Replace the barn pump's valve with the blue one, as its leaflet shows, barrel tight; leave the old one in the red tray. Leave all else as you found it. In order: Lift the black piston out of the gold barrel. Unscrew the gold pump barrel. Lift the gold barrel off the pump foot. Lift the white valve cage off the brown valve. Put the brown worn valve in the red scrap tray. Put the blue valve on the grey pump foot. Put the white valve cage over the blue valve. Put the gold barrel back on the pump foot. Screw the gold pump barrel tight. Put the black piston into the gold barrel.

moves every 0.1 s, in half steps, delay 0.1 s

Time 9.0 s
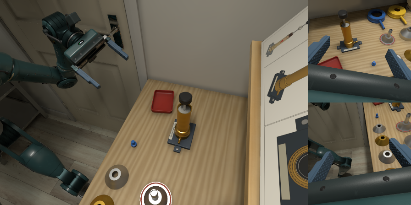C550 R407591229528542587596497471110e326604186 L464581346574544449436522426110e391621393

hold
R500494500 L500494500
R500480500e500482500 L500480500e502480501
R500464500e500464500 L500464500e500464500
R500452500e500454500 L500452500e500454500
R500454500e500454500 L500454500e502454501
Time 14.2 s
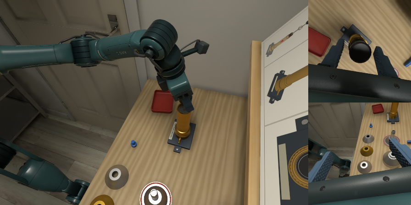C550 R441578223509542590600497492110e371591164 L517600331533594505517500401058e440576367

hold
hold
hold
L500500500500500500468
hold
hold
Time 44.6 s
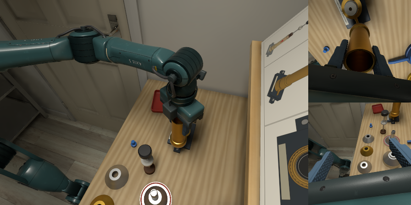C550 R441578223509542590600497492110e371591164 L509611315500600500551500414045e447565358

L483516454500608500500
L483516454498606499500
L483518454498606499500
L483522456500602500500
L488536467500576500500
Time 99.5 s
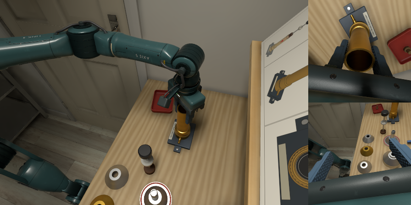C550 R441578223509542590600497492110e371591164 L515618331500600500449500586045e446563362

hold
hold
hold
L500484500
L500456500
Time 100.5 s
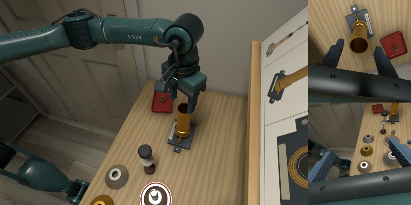C550 R441578223509542590600497492110e371591164 L512599328504600500433502574060e445557364

L455508457490400487500
L455512454487398487500
L455514457485400490500
L455514457482400491500
L455512457480400490500
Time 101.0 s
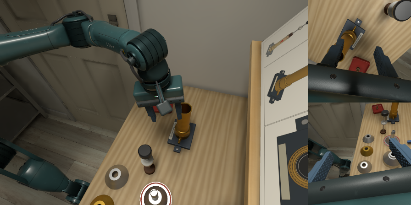C550 R441578223509542590600497492110e371591164 L500601317516599498401516494060e441560372

L456512455477400490500
L456514455475400490500
L455514454472402491500
L453512456469402491500
L460510461471412492500
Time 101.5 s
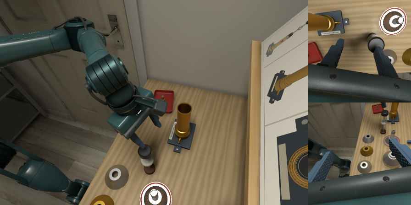C550 R441578223509542590600497492110e371591164 L488604305528596496445513418060e439564374

L468508470477428494500
L479506478484454495500
L490502490491478498500
hold
hold
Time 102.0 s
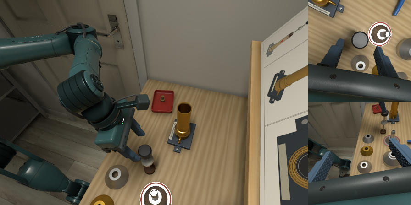C550 R441578223509542590600497492110e371591164 L482606299534594495487500401060e439568372

hold
L508522499
L516544500
L521558499
L521556499
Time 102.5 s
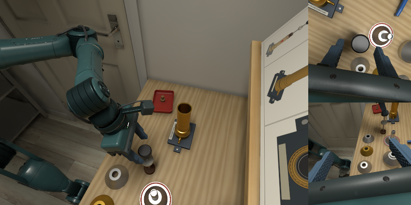C550 R441578223509542590600497492110e371591164 L484611299534594495487500401060e439570372

L517546498
L511530499
L506514499
hold
hold
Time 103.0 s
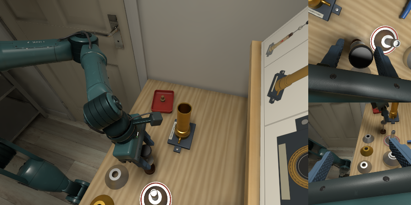C550 R441578223509542590600497492110e371591164 L487620299534594495487500401060e438573371

hold
L500500500500500500466
hold
hold
hold
hold
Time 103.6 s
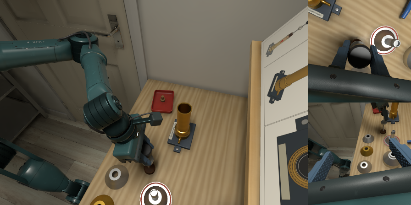C550 R441578223509542590600497492110e371591164 L487620299534594495487500401037e438573371

hold
L500484500
L500458500
L503426502
L507402508500498500500
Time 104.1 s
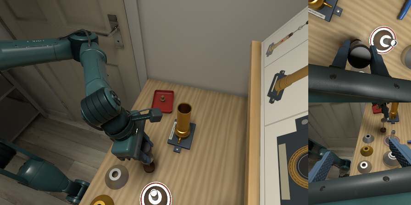C550 R441578223509542590600497492110e371591164 L487615299534594495487500401037e439572371

L516394518500496500500
L529396531500492500500
L543406546500488500500
L553420559500486500500
L562436569500484500500
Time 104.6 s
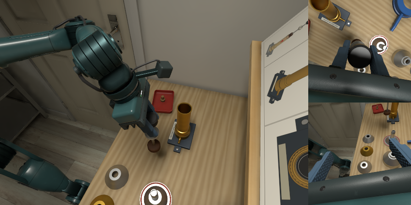C550 R441578223509542590600497492110e371591164 L495589307534594498494500400037e441563370

L569448574500480500500
L571456578500480500500
L571458578501480498500
L562472569501482498500
L544496547501488498500
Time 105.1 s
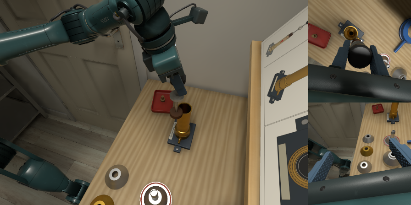C550 R441578223509542590600497492110e371591164 L512576327533594503511500401037e442557370

L526510525501494498500
L511508509
hold
hold
hold
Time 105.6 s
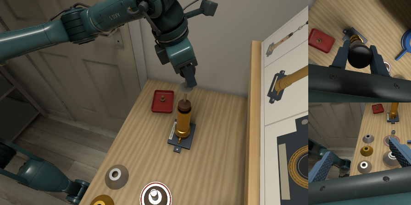C550 R441578223509542590600497492110e371591164 L517577331534594505515500401037e443556369

L500508500
L498516499
L498520499
L500518500
L500512500
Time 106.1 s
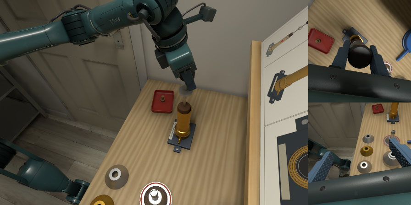C550 R441578223509542590600497492110e371591164 L517580331534594505515500401037e442557370

hold
hold
hold
L500524500
L500550500
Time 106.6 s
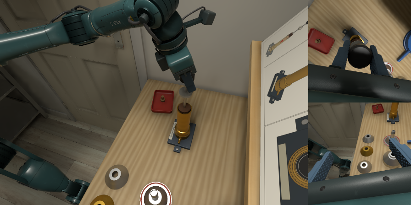C550 R441578223509542590600497492110e371591164 L517582331534594506515501401037e442557370

L500568500
L501568498
L501562498
L500554500
L500538500
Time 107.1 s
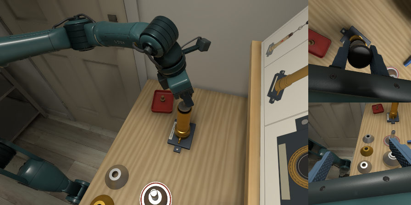C550 R441578223509542590600497492110e371591164 L517598331534594505515500401037e440563372

L498524499
L498510499
hold
L500504500
hold
L500504500500500500533
hold
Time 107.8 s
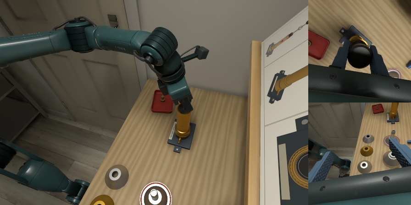C550 R441578223509542590600497492110e371591164 L517603331534594505515500401037e439565373

hold
L500500500
hold
hold
L500494500
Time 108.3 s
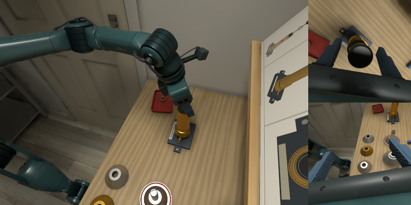C550 R441578223509542590600497492110e371591164 L517603331534594505515500401070e439565373

L500470500
L497442500
L483422499
L460422499e490470520
L432446500e476474537
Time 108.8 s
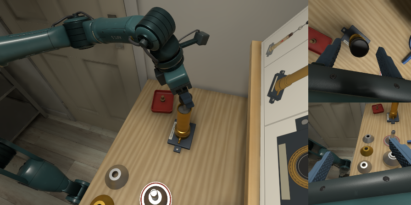C550 R441578223509542590600497492110e371591164 L515591331534594505515500401070e440562373

L406474500e459490552
L394492498e456494552
L397496498
L414496499
L437496499
